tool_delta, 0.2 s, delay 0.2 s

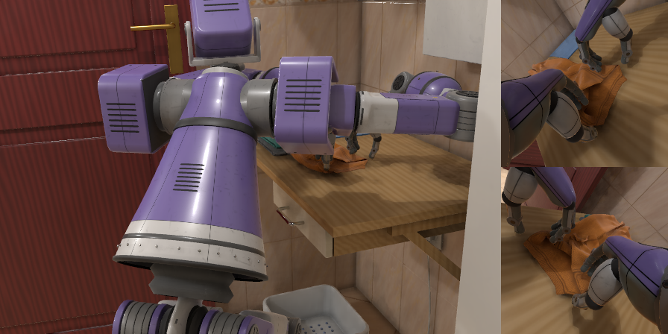R 292 447 1375, -6 100 6, -77 -8 63, 43, tips 15 18 124, 21 76 126, 4 76 125, -12 76 122. L 186 448 1313, 1 100 8, -20 8 -98, 43, tips 15 -18 124, 21 -76 125, 4 -76 125, -13 -76 121. Base. Camera 1268, -2 33 94, 100 5 0

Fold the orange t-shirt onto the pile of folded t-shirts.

R500501515499500500501t500500501i500500500m500500500r500500500 L499497515500500500501t500500500i500500500m500500500r500500500 B500500500
